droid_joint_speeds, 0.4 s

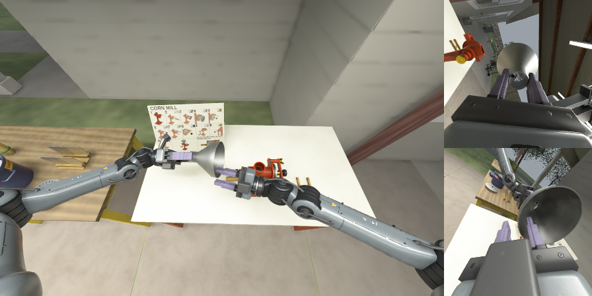R joints 66 45 -96 115 0 13 16, 414 69 326, 7 99 -12, 69 4 72, 36. L joints 48 68 -82 102 21 58 -38, 456 178 350, 10 -97 23, -37 18 91, 39. Torso joints 552. Base. Camera 227 15 831, 52 12 -85, 22 -98 0

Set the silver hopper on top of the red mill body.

[-0.01, 0.00, 0.00, -0.01, 0.01, 0.01, 0.00, 0.97, 0.00, 0.00, 0.00, 0.00, 0.00, 0.00, 0.00, 0.69, 0.000, 0.000, 0.000, 0.000]
